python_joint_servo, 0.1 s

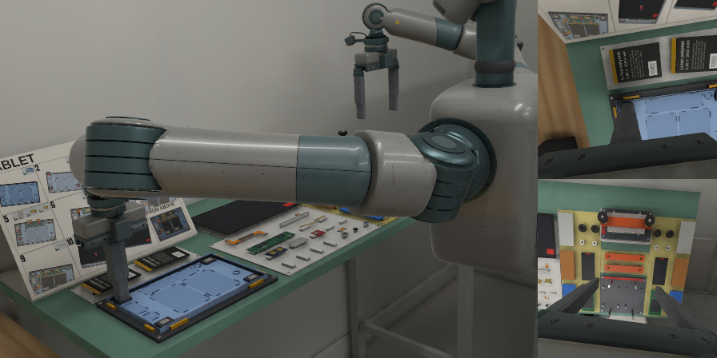R joints 120 72 -98 99 -77 108 44, 511 -511 202, 0 0 -100, -25 -97 0, 128. L joints 110 50 -120 94 -78 74 28, 633 374 17, 1 0 -100, -17 -98 0, 0. Torso joints 606. Base. Camera -238 1055 548, 57 -77 -29, -82 -57 -8
right.servo_j([2.088, 1.253, -1.713, 1.736, -1.351, 1.885, 0.763])
right.gripper.move(0.128)
left.servo_j([1.920, 0.881, -2.102, 1.635, -1.369, 1.298, 0.495])
left.gripper.move(0.000)
torso.move(0.606)
base.move(0.000, 0.000, 0.000)

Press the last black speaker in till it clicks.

right.servo_j([2.088, 1.248, -1.714, 1.731, -1.350, 1.886, 0.762])
left.servo_j([1.917, 0.879, -2.103, 1.631, -1.365, 1.299, 0.492])
torso.move(0.605)
